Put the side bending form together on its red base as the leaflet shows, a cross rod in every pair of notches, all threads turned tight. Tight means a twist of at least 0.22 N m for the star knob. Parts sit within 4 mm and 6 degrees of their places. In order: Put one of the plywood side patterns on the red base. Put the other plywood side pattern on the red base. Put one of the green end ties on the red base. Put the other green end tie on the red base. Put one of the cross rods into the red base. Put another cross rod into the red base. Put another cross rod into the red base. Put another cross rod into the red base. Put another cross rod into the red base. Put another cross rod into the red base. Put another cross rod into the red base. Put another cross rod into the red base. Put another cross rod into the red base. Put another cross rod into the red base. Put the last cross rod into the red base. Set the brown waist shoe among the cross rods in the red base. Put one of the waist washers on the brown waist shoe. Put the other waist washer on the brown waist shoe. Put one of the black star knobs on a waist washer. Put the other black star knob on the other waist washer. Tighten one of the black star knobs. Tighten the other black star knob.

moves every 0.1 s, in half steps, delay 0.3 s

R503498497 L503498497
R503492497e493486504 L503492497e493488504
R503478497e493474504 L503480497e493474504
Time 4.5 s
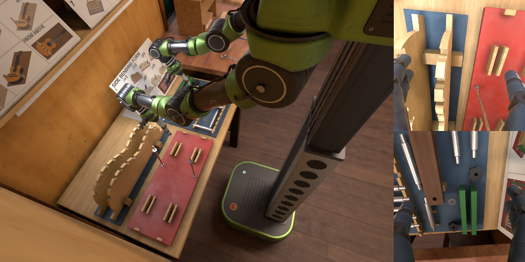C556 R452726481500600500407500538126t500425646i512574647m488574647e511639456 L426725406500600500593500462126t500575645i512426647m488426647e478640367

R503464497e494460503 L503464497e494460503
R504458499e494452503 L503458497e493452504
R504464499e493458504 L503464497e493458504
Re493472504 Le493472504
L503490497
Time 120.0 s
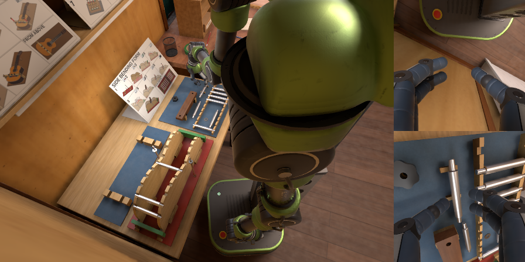C556 R484744498531593481585464461027t500477645i512521646m488521647e508657425 L532797292500600500600500504034t500526646i512475647m488475647e539658291

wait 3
R504498499501500504500
R506498500504500510500
R510500502509500519500
R514502504514500528500
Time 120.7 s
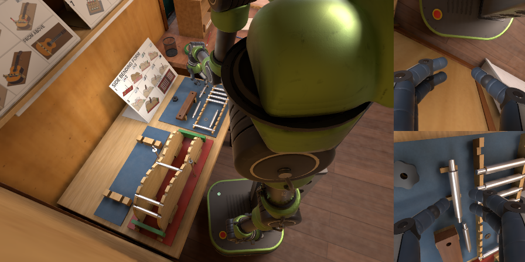C556 R484744498531593481585464461027t500477645i512521646m488521647e508657425 L532797292500600500600500504034t500526646i512475647m488475647e539658291

R518502505518500535500
R519502507518500538500
R519506507518500538500
R515514505515500532500
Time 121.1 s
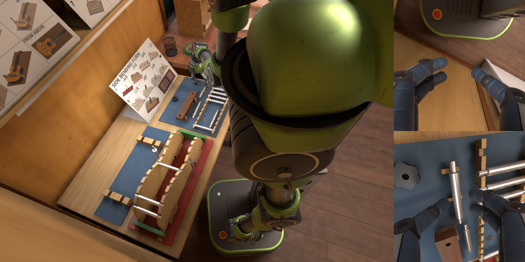C556 R485744499521597486588475460027t500477645i512521646m488521647e511658420 L532797292500600500600500504034t500526646i512475647m488475647e539658291

R511530503512500522500
R506544500
R501544499
R500538497
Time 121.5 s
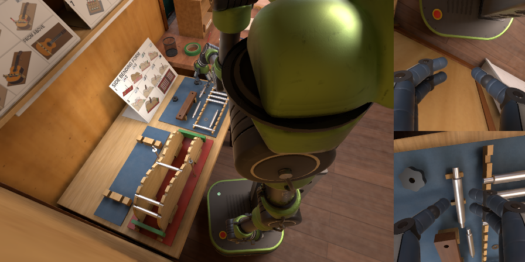C556 R487746500502600494591496459027t500477645i512521646m488521647e514659416 L532797292500600500600500504034t500526646i512475647m488475647e539658291

hold
hold
R500502500
R500500500
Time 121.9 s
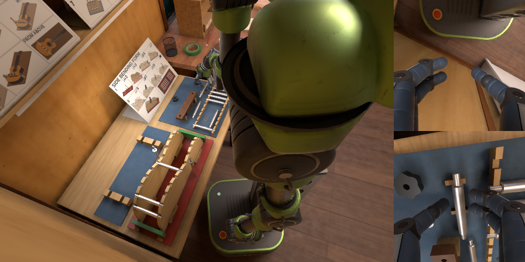C556 R488753500498600496591500458027t500477645i512521646m488521647e514659418 L532797292500600500600500504034t500526646i512475647m488475647e539658291

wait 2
Rt500504500i500496500m500496500
Rt500508500i500493500m500492500
Rt500507498i500495499m500494499
Rt500502500i500498500m500497500
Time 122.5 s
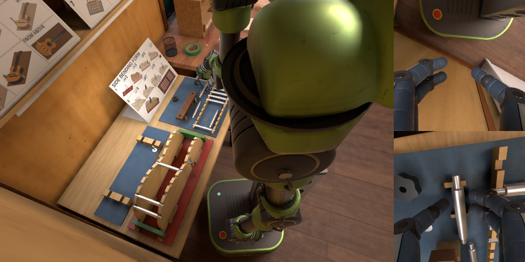C556 R488754500498600496591500458027t500477645i512521646m488521647e514659419 L532797292500600500600500504034t500526646i512475647m488475647e539658291

Rt500504500i500495500m500495500
Rt500498501i500496500
Ri500496500
Rt500507497i500495498m500494497
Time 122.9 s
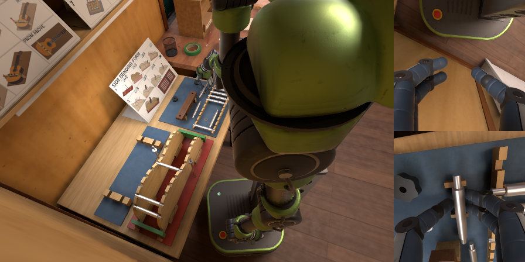C556 R488754500498600496591500458015t500484645i512516646m488516646e514659419 L532797292500600500600500504034t500526646i512475647m488475647e539658291

Rt500519492i500490496m500489495
Rt500526487i500484493m500484492
R501496499
R501486499t500521489m500482492
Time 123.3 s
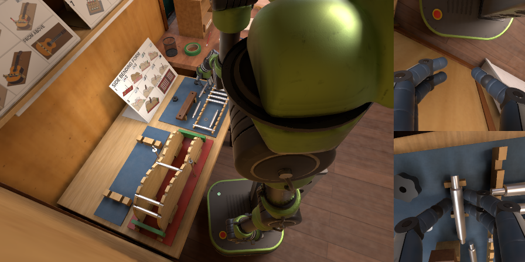C556 R488754500498600496591500459012t500484645i512513646m488512646e514659419 L532797292500600500600500504034t500526646i512475647m488475647e539658291

R500470497t500520490i500483492
R498440491500498500500
R494418478500494500500
R483418443499484499500
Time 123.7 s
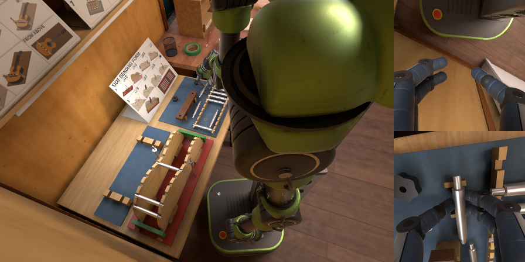C556 R488753500498600496591500459009t500487644i512513646m488513646e514659418 L532797292500600500600500504034t500526646i512475647m488475647e539658291

R469432406499474496500
R459448378497464494500
R456456365499460493500
R456460362499458496500
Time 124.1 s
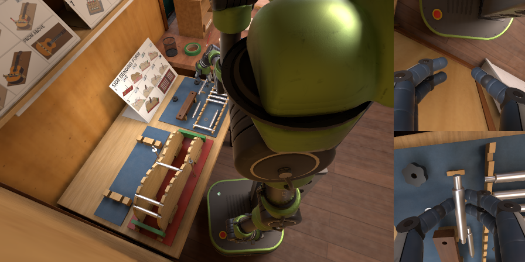C556 R486742496499600496593500463009t500487644i512513646m488513646e515660408 L532797292500600500600500504034t500526646i512475647m488475647e539658291

R453460362499458496500
R450460364499456496500
R441458367500456494500
R430458375500454494500
